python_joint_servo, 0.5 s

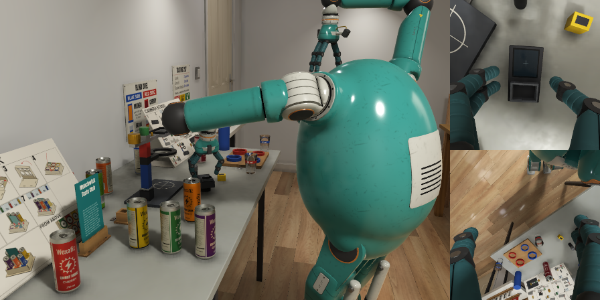R joints 7 146 44 115 -26 89 141, 243 -183 461, 0 0 -100, 0 100 0, 126, tips 0 -75 146, 12 74 147, -12 74 147. L joints 68 56 -66 102 -112 71 -52, 503 176 75, 24 -11 -97, -39 -92 1, 68, tips 0 43 145, 12 -42 147, -12 -42 147. Torso joints 482. Base. Camera -602 1010 523, 74 -62 -25, -64 -77 0
right.servo_j([0.115, 2.548, 0.762, 2.006, -0.448, 1.552, 2.461])
right.gripper.move(0.126)
right.move_thumb(0.000, -0.075, 0.146)
right.move_index(0.012, 0.074, 0.147)
right.move_middle(-0.012, 0.074, 0.147)
left.servo_j([1.187, 0.983, -1.154, 1.784, -1.952, 1.247, -0.906])
left.gripper.move(0.068)
left.move_thumb(0.000, 0.043, 0.145)
left.move_index(0.012, -0.042, 0.147)
left.move_middle(-0.012, -0.042, 0.147)
torso.move(0.482)
base.move(0.000, 0.000, 0.000)

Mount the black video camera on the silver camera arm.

left.servo_j([1.155, 0.948, -1.178, 1.739, -2.004, 1.204, -0.916])
left.gripper.move(0.050)
left.move_thumb(0.000, 0.034, 0.145)
left.move_index(0.012, -0.034, 0.146)
left.move_middle(-0.012, -0.034, 0.146)
